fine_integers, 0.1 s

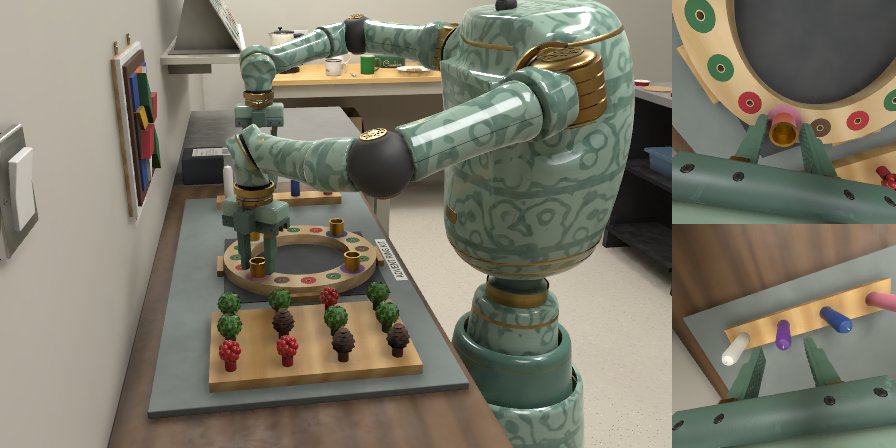R 502 -374 136, 0 0 -100, -100 8 0, 48. L 534 75 58, -1 0 -100, -81 59 0, 40. Base. Camera 564 1165 557, -14 -92 -36, -99 16 0
50248,-37385,13637,21273,-23117,-6,4831,53421,7456,5759,14233,-27932,30,3969,0,0,0

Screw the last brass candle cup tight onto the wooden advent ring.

50238,-37393,13647,21276,-23118,-4,4831,53471,7435,5804,20489,-23777,-77,3969,-7,-10,-1
